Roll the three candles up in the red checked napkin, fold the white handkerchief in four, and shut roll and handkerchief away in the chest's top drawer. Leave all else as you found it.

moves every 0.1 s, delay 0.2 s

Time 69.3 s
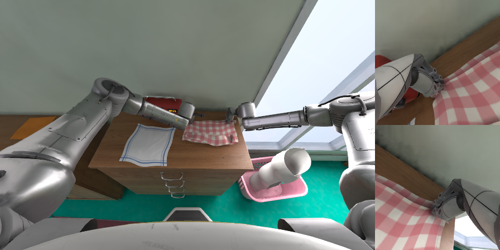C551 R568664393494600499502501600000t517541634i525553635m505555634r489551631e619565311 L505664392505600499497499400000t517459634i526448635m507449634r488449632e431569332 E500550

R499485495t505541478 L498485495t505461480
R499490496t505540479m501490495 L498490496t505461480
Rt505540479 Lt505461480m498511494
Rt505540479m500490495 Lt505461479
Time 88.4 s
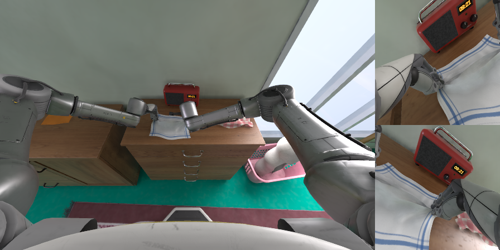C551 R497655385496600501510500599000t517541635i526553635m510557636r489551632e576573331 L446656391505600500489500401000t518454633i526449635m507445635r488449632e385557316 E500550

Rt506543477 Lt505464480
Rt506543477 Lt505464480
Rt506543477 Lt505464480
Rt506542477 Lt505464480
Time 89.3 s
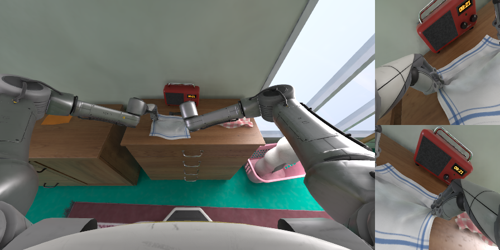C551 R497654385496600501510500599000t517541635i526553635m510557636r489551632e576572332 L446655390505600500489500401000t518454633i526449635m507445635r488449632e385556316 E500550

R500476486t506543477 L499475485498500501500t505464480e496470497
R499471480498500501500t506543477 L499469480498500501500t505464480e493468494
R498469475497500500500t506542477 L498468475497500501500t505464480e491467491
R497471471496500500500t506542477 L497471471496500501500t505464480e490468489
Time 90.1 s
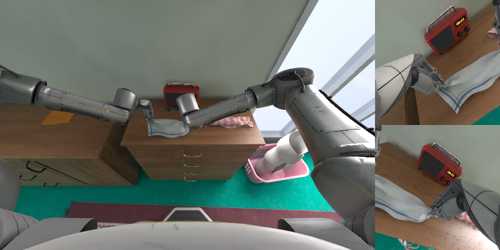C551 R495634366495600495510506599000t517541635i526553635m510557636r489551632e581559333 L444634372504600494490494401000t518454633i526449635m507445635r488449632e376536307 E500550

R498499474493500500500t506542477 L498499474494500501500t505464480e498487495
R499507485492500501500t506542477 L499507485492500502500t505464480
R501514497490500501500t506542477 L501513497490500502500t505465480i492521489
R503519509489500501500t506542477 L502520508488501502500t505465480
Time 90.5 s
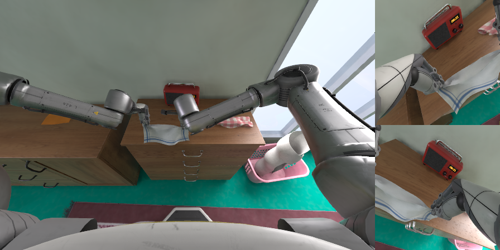C551 R494633355494599486510515598000t517541635i526553635m510557636r489551632e581558334 L442633361503599485490486402000t518454633i526449635m507445635r488449632e374531305 E500550

R503522517488500501500t506542477 L503522517488501502500t505465480
R504523522488500502500t506542477 L504523522488500502500t505465480
R504523524488500502500t506542477 L504522524488499502500t505465480e535505527
R504523524489500502500t506542477 L504522524489500502500t505465480e534512525
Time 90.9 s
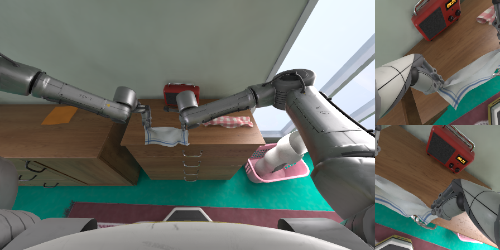C551 R494642361493595468510532594000t517541635i526553635m510557636r489551632e580562333 L443642366501595467490468406000t518454633i526449635m507445635r488449632e386530315 E500550

R503522524489500502500t506542477 L503522524489500502500t505465480e535517524
R504522524489500501500t506542477 L504521524489500502500t505465480
R504521524489500501500t506542477 L504521524489500502500t505465480
R504521525489501501500t506542477 L504520524489500502500t505465480
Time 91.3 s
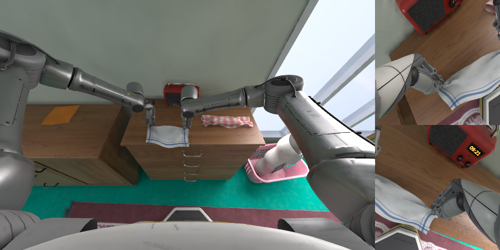C551 R495651371491587452509549587000t517541635i526553635m510557636r489551632e574567333 L444651376499587451491451413000t518454633i526449635m507445635r488449632e399537324 E500550

R504519525491501501500t506542477 L504519523490500502500t505465480
R503516523493500501500t506542477 L504517522492500502500t504465480
R503514520495500501500t506542477 L503514520495500501500t504465480
R503511519497500501500t506542478 L503511519497500501500t504465480
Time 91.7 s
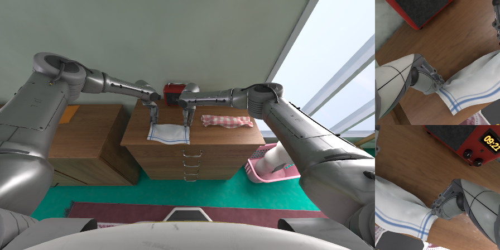C551 R496659381489578439509562578000t517542635i526553635m510557636r489551632e562573332 L445659386498578438492438422000t518453633i526449635m507445635r488449632e413554330 E500550

R503508517t506542478 L503508517t504465480
R502505515t506542477 L503505515t504465480
R503503511t506542477 L502503511t504465480
R502501507501500499500t506542477 L501502507t504465480
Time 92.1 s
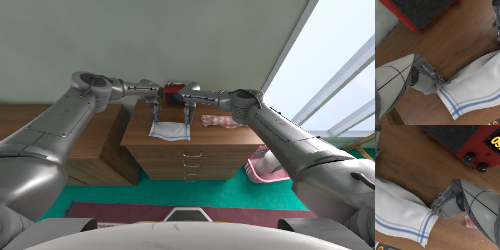C551 R497662389488576436508565576000t517542635i526553635m510557636r489551632e549578331 L446662394498576435492435424000t518453633i526449635m507445635r488449632e424566332 E500550

R501500503t506542477 L501501503t504465480
Rt506542477 Lt504465480
R502500498t506542477 Lt504465480
Rt506542477 Lt504465480
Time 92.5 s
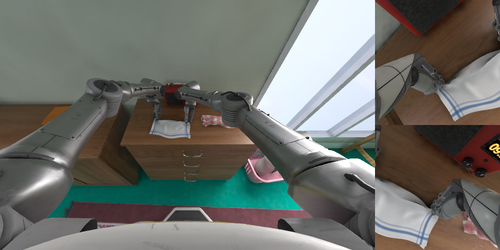C551 R497663392489576436508565576000t517542635i526553635m510557636r489551632e542579330 L446663397497576436492436424000t518453633i526449635m507445635r488449632e429569332 E500550

Rt506542477 Lt504465480
Rt506542477 Lt504465480
Rt506542477 Lt504465480
Rt506542477 L500499496t504465480
Rt506542477 Lt504465480
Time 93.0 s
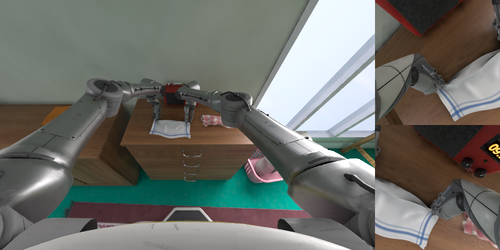C551 R497663392489576436508565576000t517542635i526553635m510557636r489551632e542579329 L446663397497576436492436424000t518453633i526449635m507445635r488449632e429569332 E500550

Rt506542477 Lt504465480
Rt506542477 L501499497t504465480
Rt506542477 Lt504465480
Rt506542477 Lt504465480
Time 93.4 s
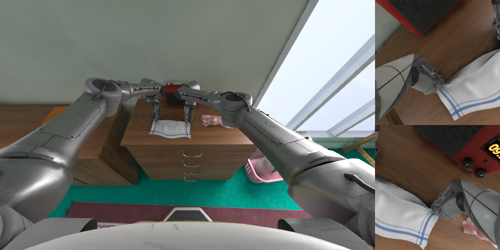C551 R497663392489576436508564576000t517542635i526553635m510557636r489551632e542579330 L446663397497576436492436424000t518453633i526449635m507445635r488449632e428568332 E500550

Rt506542477 Lt504466481
Rt504535482i494482491m496489494r500504500 Lt503472486i494516492m499508496r500496500
Rt500511494i499502499m498504498r500516502 Lt499494496i498499499m499492500r500484502
Rt497484500i499523501m499518500r500526501 Lt496520501i500477501m499479501r500474501
Rt496474501i499526500m499523501r500527500 Lt495529502i500473501m500475501r500473500
Rt495472501i499520499m500520500r500516498 Lt495527502i500480500m500480500r500484498
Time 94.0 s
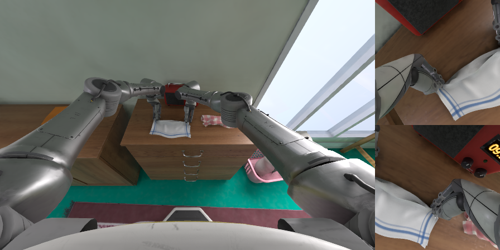C551 R497663392489576436508565576000t518545633i526557636m507558634r489562633e542579330 L446663397497577436492436424000t518453632i526445635m507440635r488438633e428568332 E500550

Rt498487500i499516499m499518501r500511499 Lt498513500i500487499m500480501r500491499
Ri499514499m499521501r500509499 Li499490499m500482501r500494499
Ri500513500m499522502r500508500 Li499490500m500482502r501495500
Ri500512501m499522502r500507500 Li499491500m500482502r501496500
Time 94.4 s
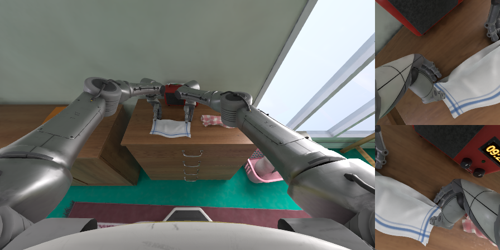C551 R497662393489577437508564577042t513517634i524578634m506573633r489581631e541579331 L446662398497577436492436423042t513482634i525422635m506424633r488418631e428568334 E500550

Ri501511501m500521502r500506501 Li500491501m500482502r500497500
Rm500521502 Lm500482502
Ri502511502m500521503r500504501 Li501492501m500482502
Rm500521503 Li501491501m500482503
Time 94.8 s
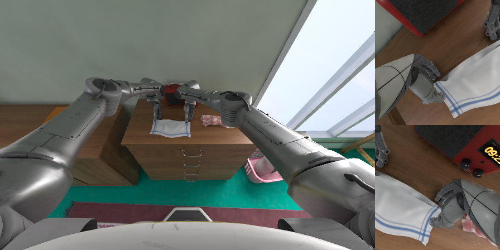C550 R497661394489577438509563577048t513517634i524582634m506580633r489586631e541579332 L446661399497577437492437423047t513482634i524418635m506420634r489414631e428569335 E500550

Rm501522503r500503501 Lm500482503
Rr500502501 L501507500i501491501m500481502r500501501
R502508500i502512501 L501506501r500502501
R502505503m501521502r500501500 L501503504i501491501r500502500
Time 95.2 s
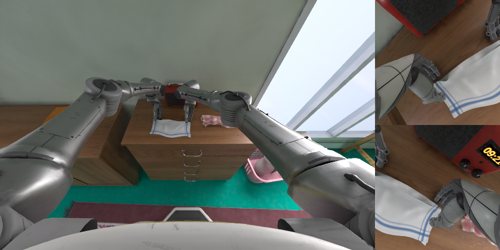C550 R497661395489578438509563577049t513517634i524582635m506582635r489587631e541578333 L446661399497578437493437423048t513482634i524417635m506418635r489413631e428569335 E500550

R503501505 L501500506m500482502
R503495506i501511500r500498500 L501493507
R503487506r500497500 L501485506m501487502
R504479502501500501500m500513501 L502479502499501499500i500502500m501492501
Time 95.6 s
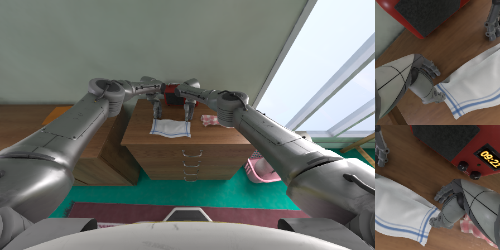C551 R498659396489577437509564576056t513517634i526589636m507590636r489587632e536577330 L446659400497577436492436423057t513482634i525410636m506409636r489415631e432569333 E500550

R505475494503500500500i499494500m500501500e551477515 L502474497500502498500i500506500m500506500e493478503
R510476485506499500500i499491500m500486499e558474514 L503474492501504496500i500507499m500513498
R511480478508499500500i499492500m500483499 L504479488503506494500m500513498
R513485474511499500500m500488499 L503485486503508491500m500508499
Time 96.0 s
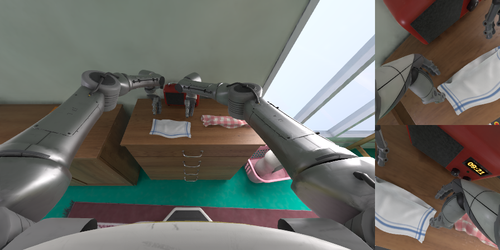C551 R499650394490580441508560579059t513517634i525588636m507596637r489585632e554569333 L447650400497577436488437424055t513482634i525415636m507408637r489415631e426560333 E500550

R516491468514499500500i500498500 L504490484504510489500
R518495462517499500500 L505492482505511487500
R519497459518498500500 L506493481505512486500
R519497457518498500500 L506494481505512485500
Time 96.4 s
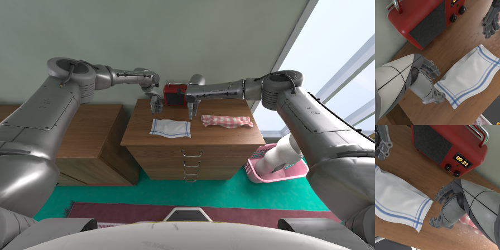C551 R506646383492591459507541591051t513518634i525584636m507584636r489585632e580561332 L449645394500581441468445423050t513482634i525416635m507416636r489415631e411551330 E500550

R519498458518498500500 L506495481505512485500
R518499459518498500500e534507485 L505495482505513486500
R518500459518498500500e529510485 L505496484505513486500e481508490
R517501459518498499500 L505498486505512485500e485512492
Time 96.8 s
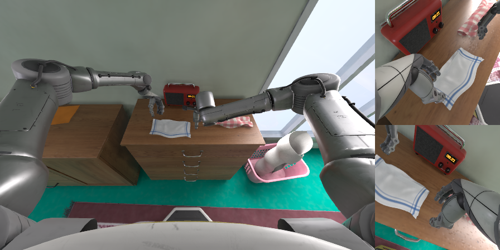C551 R514644365493599490504511599050t513518634i525584636m507584636r489585632e598562327 L452641386507585448441462429050t513482634i525416635m507416636r489415631e398551325 E500550

R514504459518498499500 L507499489505512485500
R510508460519499499500 L507501492505513486500
R504514461519499499500 L507504495505513487500
R499519461519498499500e493540491 L508505496506513489500
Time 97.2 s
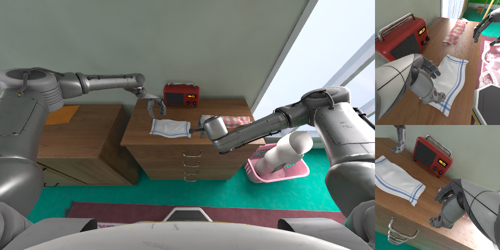C551 R519644351494599514502486599050t513518634i525584636m507584636r489585632e607572320 L454641383514587453424479438050t513482634i525416635m507416636r489415631e392557321 E500550

R496522461519498499500e486543491 L509506497507514492500
R494524462519498499500e481545490 L511505497508514495500
R493527466517498500500e482549483 L512505496509515498500
R492528471515499500500e488551475 L512504496510515500500
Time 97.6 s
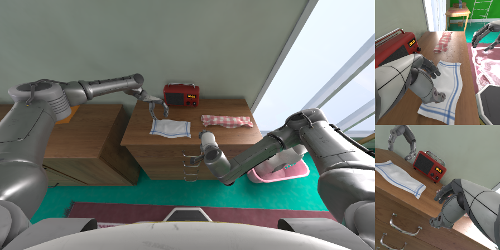C551 R518652336494591541499459591050t513518634i525584636m507584636r489585632e602592316 L458643382516590459411495454050t513482634i525416635m507416636r489415631e393565321 E500550

R491531478512499499500e492549469 L513504496511515500500
R489534488508499499500e494542468 L513504496512515501500
R487538497504500500500e492532475 L512505496512516501500
R487539503e487522486 L512504496511516501500
